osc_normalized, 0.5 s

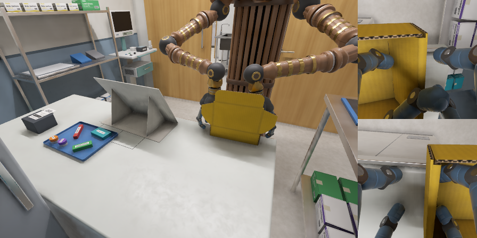R 653 -85 25, 1 -2 -100, 66 75 -1, 79, tips 0 -43 179, 43 1 179, 2 55 182, -43 0 179. L 641 154 39, -2 26 -96, -75 64 19, 0, tips 0 45 178, 45 -16 180, 0 26 113, -45 0 179. Base. Camera 1442 141 549, -76 -40 -52, -45 89 -4

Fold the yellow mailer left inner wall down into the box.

[-0.022, -0.023, -0.116, -0.107, 0.006, -0.018, 0.36, 0.000, 0.000, 0.000, -0.004, 0.003, 0.000, -0.007, -0.076, -0.016, 0.000, 0.000, 0.000, -0.019, 0.030, -0.013, 0.018, 0.003, -0.018, 1.00, 0.000, 0.000, 0.000, 0.000, 0.000, 0.000, 0.000, 0.000, 0.000, 0.000, 0.000, 0.000, 0.000, 0.000, 0.000]
